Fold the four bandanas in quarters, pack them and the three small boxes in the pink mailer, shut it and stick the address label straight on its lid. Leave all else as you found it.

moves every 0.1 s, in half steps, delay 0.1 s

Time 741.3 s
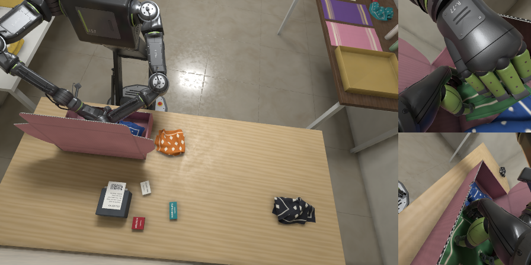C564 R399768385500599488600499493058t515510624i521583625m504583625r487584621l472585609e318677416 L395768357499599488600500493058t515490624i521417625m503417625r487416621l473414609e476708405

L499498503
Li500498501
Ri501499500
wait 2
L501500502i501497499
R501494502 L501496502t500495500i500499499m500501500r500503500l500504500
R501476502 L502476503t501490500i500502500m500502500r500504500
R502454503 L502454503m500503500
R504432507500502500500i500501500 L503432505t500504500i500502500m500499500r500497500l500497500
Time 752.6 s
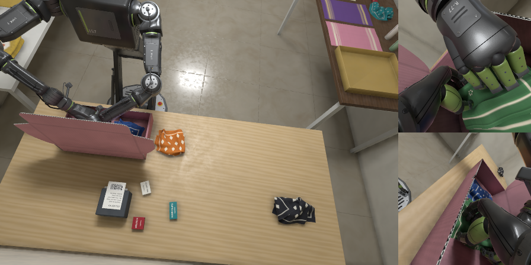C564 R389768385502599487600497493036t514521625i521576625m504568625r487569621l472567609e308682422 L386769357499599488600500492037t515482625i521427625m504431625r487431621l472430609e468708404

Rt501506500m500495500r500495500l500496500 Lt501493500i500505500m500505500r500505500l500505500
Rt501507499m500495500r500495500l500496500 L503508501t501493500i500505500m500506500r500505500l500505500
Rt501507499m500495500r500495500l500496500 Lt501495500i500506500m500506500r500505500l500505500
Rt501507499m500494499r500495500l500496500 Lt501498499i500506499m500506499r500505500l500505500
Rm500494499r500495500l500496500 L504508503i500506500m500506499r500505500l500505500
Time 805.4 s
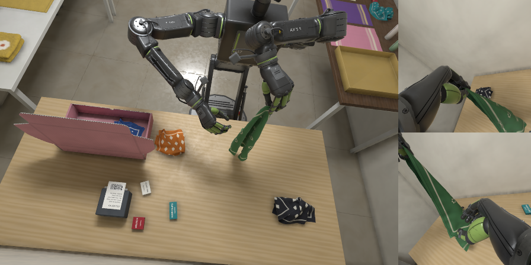C564 R551700358588547502506493400024t515527624i521567625m504566625r488567622l473569609e458664436 L574648343517594470452534581000t516452622i522445627m504451624r487453621l472451610e624620410

R455510497502492524500 L501498490e495514487
R447512495503496526500 L503500489e493516488
R440514495504502528500 L503498489e491516489
R441514496504504528500 L500498488e491516489
R466518501502498524500 L500496488e491514489
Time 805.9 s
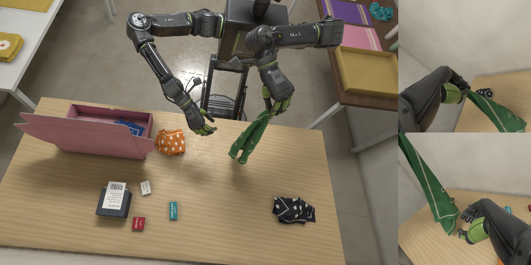C564 R534705356573568507511499401024t515527624i521567625m504566625r488567622l473569609e456661441 L574648339517594471452534581000t516452622i522445627m504451624r487453621l472451610e623625406

R494524506501492522500 L502498487e491514489
R515528510498488522500 L502500487e490516490
R525526511497484523500e512494477 L503498489e491514491
R526526513495484524500e512500477 L503498489
R524526514495484524500 L501498490
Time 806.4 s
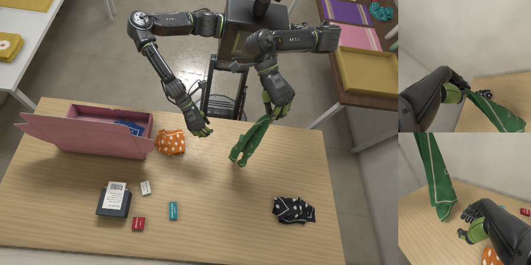C564 R535712358557581513521500402024t515527624i521567625m504566625r488567622l473569609e458659438 L574648335517594471452534581000t516452622i522445627m504451624r487453621l472451610e621627404

R521526513497484523500 L502498492
R520524512496484521500e516494475 L502496492
R519522510494486522500e514502476 L502498492
R518522508494486522500 L502498492
R517522509494484522500 L501498493
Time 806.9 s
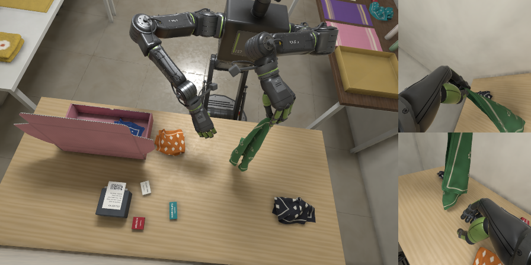C564 R539721361535592516537502407024t515527624i521567625m504566625r488567622l473569609e463657430 L573648332518594471452534581000t516452622i522445627m504451624r487453621l472451610e619629403

R517520509494484522500e514494481 L502498495
R516518507491486521500e515506478 L503498498
R515518506491486521500 L503498498
R515516506492484523500
R516516505490484524500 L503498501
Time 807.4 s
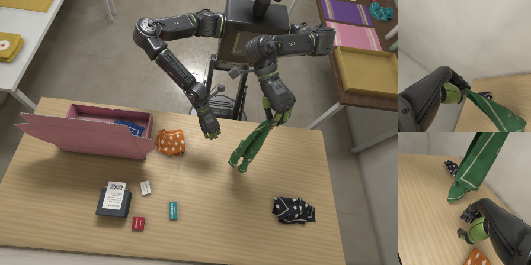C564 R542727362516598513548504412024t515527624i521567625m504566625r488567622l473569609e467656426 L573648330518594471452534581000t516452622i522445627m504451624r487453621l472451610e618630403

R515514503489486522500
R514512504489486522500e519496480
R513510502491486521500e516508480
R513510502490486519500
R515506498487486521500
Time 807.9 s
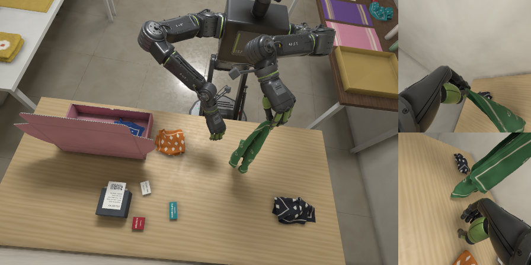C564 R544732362492600503560507420024t515527624i521567625m504566625r488567622l473569609e473654419 L573648330518594471452534581000t516452622i522445627m504451624r487453621l472451610e618630403

R515506498487486521500 L504496503
R517504497487486521500
R515502498487488518500
R517498497486488519500
R519498497484486520500
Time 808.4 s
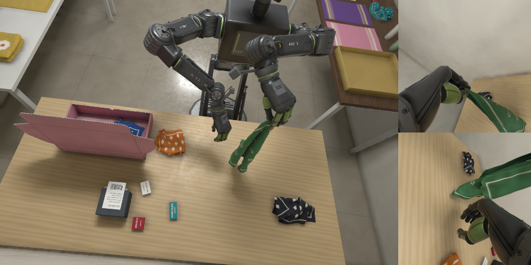C564 R547733361474596488568510427024t515527624i521567625m504566625r488567622l473569609e480652414 L573648330518594470452534581000t516452622i522445627m504451624r487453621l472451610e618630403

R519496497485486518500
R519496497485488515500
R520492496484490516500
R523490496482488517500
R525488495482486517500
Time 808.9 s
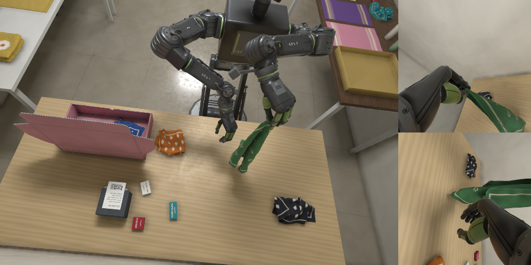C564 R552732358461587470575510435024t515527624i521567625m504566625r488567622l473569609e488650409 L573648330518594470452534581000t516452622i522445627m504451624r487453621l472451610e618630403

R526486497482488517500
R529484498479488516500e537488484
R530482497478488514500
R529480498480490513500
R530478501480490513500
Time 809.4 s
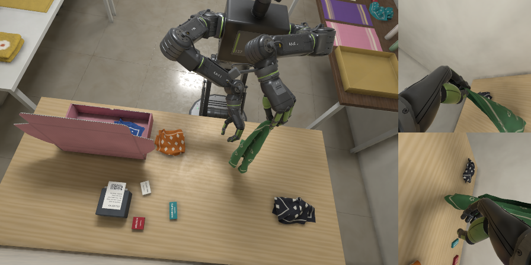C564 R558728356455575452580510441024t515527624i521567625m504566625r488567622l473569609e495648406 L573648330518594470452534581000t516452622i522445627m504451624r487453621l472451610e618629403

R532476500479490512500
R533474502478490510500
R537472505476488511500
R541468507474488510500
R539468508475490509500e533504489
